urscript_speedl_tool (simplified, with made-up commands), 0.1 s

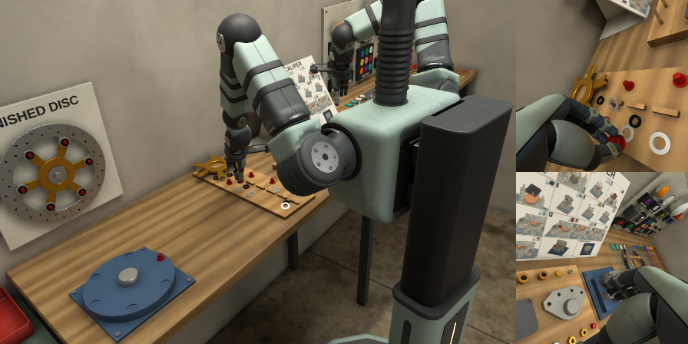R 236 442 1268, 0 100 0, 23 1 97, 81, tips 13 -10 103, 18 89 104, 3 90 105, -11 90 102. L -101 588 1032, 0 100 0, 31 0 -95, 5, tips 12 -30 105, 20 -48 106, 5 -47 106, -8 -35 51. Base. Camera 1511, -4 49 87, 100 8 0

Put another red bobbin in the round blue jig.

right: speedl(in_tool([0.000, 0.000, 0.000, 0.00, 0.00, 0.00]), a=5)
right: rq_move(0)
right: set_thumb([0.000, 0.000, 0.000])
right: set_index([0.000, 0.000, 0.000])
right: set_middle([0.000, 0.000, 0.000])
right: set_ring([0.000, 0.000, 0.000])
left: speedl(in_tool([-0.212, 0.092, -0.003, 0.01, -0.08, -0.50]), a=5)
left: rq_move(255)
left: set_thumb([0.000, 0.000, 0.000])
left: set_index([0.000, 0.000, 0.000])
left: set_middle([0.000, 0.000, 0.000])
left: set_ring([0.000, 0.000, 0.000])
set_base([0.000, 0.000, 0.00])
